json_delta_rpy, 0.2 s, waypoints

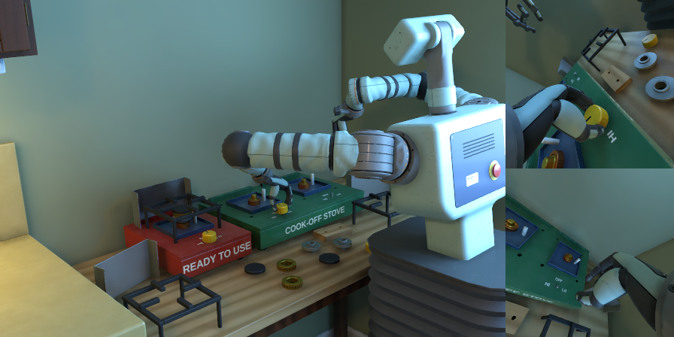R 468 -101 273, 0 0 -100, 94 -34 0, 13, tips 13 21 104, 13 58 105, 5 36 62. L 516 112 107, 0 -4 -100, 2 100 -4, 29, tips 12 -18 104, 20 -60 105, 6 -59 105. Base. Camera -732 1233 724, 74 -61 -28, -64 -77 -4

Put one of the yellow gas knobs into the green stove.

{"right": {"position": {"x": -0.2, "y": 0.1, "z": 0.1}, "thumb": {"thumb_x": 0.1, "thumb_y": -0.9, "thumb_z": 0.2}, "index": {"index_x": 0.0, "index_y": 0.2, "index_z": -0.8}, "middle": {"middle_x": 0.0, "middle_y": 0.0, "middle_z": -0.3}}, "left": {"position": {"x": -0.9, "y": -0.5, "z": -6.6}, "grip": 0.17, "thumb": {"thumb_x": 2.9, "thumb_y": -26.9, "thumb_z": -8.9}, "index": {"index_x": -1.9, "index_y": 15.2, "index_z": -4.0}, "middle": {"middle_x": -0.5, "middle_y": 12.7, "middle_z": -4.4}}, "base": {"forward": -0.2, "left": -0.1, "turn_left": 0.0}}
